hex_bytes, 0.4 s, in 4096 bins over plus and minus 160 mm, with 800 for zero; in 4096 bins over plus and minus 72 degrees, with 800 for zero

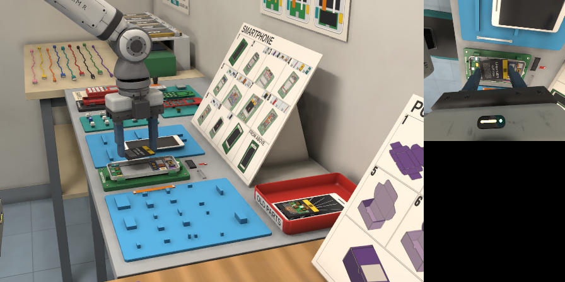R -160 430 1057, 0 100 -1, 87 0 49, 61. Base. Camera 492, 0 37 93, 100 0 0

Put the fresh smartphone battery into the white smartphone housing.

75C7968958018099077C4800800800
